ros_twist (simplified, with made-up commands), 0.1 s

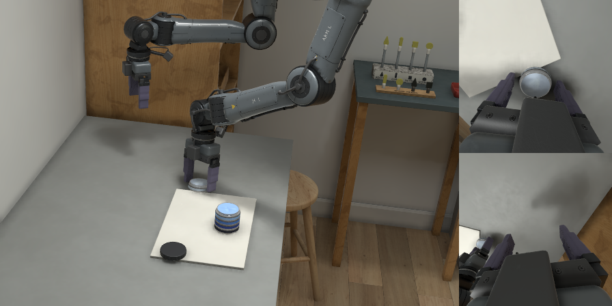R 400 -294 186, 0 0 -100, 0 -100 0, 94. L 294 -28 24, 8 13 -99, 42 -90 -9, 82. Base. Camera 942 1571 1009, -37 -81 -46, -92 38 7

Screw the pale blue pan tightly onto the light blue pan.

right_twist: {linear: {x: 0.000, y: 0.000, z: 0.000}, angular: {x: 0.00, y: 0.00, z: 0.00}}
right_gripper: {position: 0.094}
left_twist: {linear: {x: -0.001, y: 0.002, z: -0.004}, angular: {x: 0.00, y: 0.00, z: 0.00}}
left_gripper: {position: 0.053}
cmd_vel: {linear: {x: 0.000, y: 0.000}, angular: {z: 0.00}}
